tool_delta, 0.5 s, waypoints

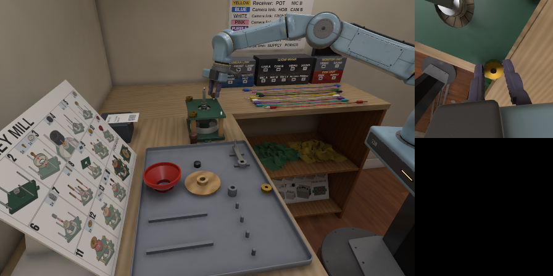R 37 325 908, -16 97 -16, -70 0 72, 27. Camera 451, 0 50 86, 100 0 0

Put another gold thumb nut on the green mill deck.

R500500507497500514494
